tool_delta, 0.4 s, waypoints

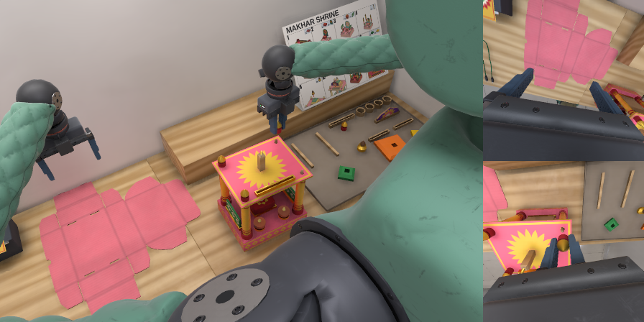R 73 753 810, 1 100 0, 78 0 63, 21. L -455 725 662, 0 100 0, 83 0 56, 110. Base. Camera 1043, -3 74 67, 100 4 0

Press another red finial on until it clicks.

R502498506500500500479 L499501499500500500500 B500500500
